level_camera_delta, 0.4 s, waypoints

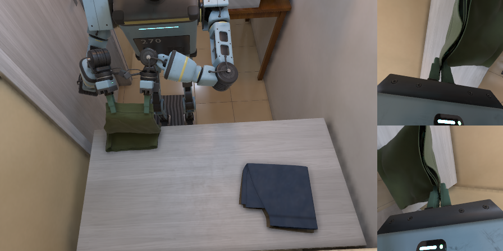R -335 868 531, 18 66 -73, 3 -75 -66, 5. L -199 871 529, -11 66 -74, -4 75 67, 7. Base. Camera 1153, -3 89 46, 100 3 0

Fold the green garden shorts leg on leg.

R500516493505500500495 L500515494504500500501 B500500500
